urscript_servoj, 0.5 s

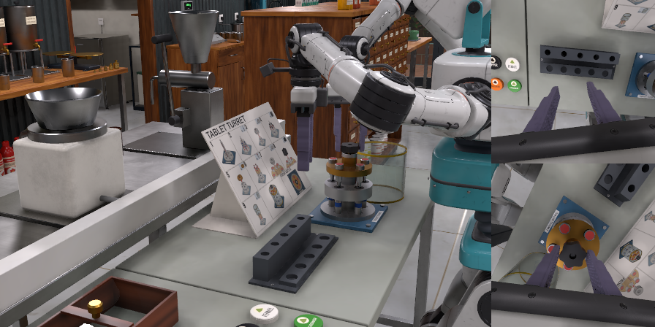R joints 136 8 -120 106 -47 63 140, 360 -5 199, 0 0 -100, 91 42 0, 52. L joints 124 71 -101 117 110 -104 63, 360 325 249, 0 0 -100, 26 -97 0, 54. Torso joints 341. Base. Camera -76 1468 614, 43 -85 -29, -89 -45 -2
servoj([2.3658, 0.1376, -2.0961, 1.8470, -0.8204, 1.1015, 2.4451]) # right
rq_move(152) # right
servoj([2.1667, 1.2388, -1.7653, 2.0483, 1.9184, -1.8073, 1.0934]) # left
rq_move(148) # left
set_torso([0.341])
set_base([0.000, 0.000, 0.0000])

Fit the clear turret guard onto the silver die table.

servoj([2.4048, 0.1503, -2.0889, 1.8308, -0.7765, 1.1378, 2.4252]) # right
rq_move(131) # right
set_base([0.000, 0.000, 0.0001])
